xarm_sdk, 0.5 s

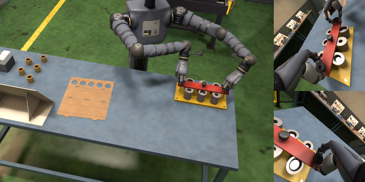R 508 105 122, 0 1 -100, 90 -43 0, 34, tips 13 21 124, 24 69 125, 6 69 125, -10 43 56, -22 42 51. L 637 365 123, 0 0 -100, -32 95 -1, 34, tips 15 -22 124, 24 -71 125, 6 -70 125, -10 -43 56, -22 -42 51. Base. Camera 1678 -592 1371, -66 22 -72, 27 96 5
right.set_servo_cartesian([508.2, 105.1, 122.4, 180.0, -0.4, 64.7])
right.set_gripper_position(297)
right.move_thumb(13.0, 20.6, 124.3)
right.move_index(24.2, 68.8, 125.2)
right.move_middle(6.4, 69.5, 125.3)
right.move_ring(-10.0, 42.9, 55.9)
right.move_little(-21.8, 41.7, 50.8)
left.set_servo_cartesian([636.5, 364.6, 122.7, -179.7, 0.1, -161.6])
left.set_gripper_position(299)
left.move_thumb(15.4, -21.7, 124.1)
left.move_index(24.0, -70.6, 124.7)
left.move_middle(6.2, -70.3, 125.0)
left.move_ring(-10.0, -42.8, 55.9)
left.move_little(-22.0, -42.0, 50.8)
base.move(0.0, 0.0, 0.0)

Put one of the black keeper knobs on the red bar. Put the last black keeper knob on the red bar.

right.set_servo_cartesian([508.1, 106.6, 121.8, 179.9, 0.1, 84.7])
right.set_gripper_position(472)
right.move_thumb(13.8, 12.7, 124.3)
right.move_index(24.3, 79.4, 125.2)
right.move_middle(6.4, 81.5, 125.3)
right.move_ring(-10.0, 41.4, 59.5)
right.move_little(-21.9, 40.2, 54.4)
left.set_servo_cartesian([635.9, 365.4, 122.6, -179.8, 0.2, -140.6])
left.set_gripper_position(463)
left.move_thumb(15.1, -12.4, 124.1)
left.move_index(23.9, -78.9, 124.7)
left.move_middle(6.2, -79.8, 125.1)
left.move_ring(-10.0, -41.3, 59.5)
left.move_little(-21.0, -40.0, 55.4)
base.move(0.1, 0.0, 0.0)
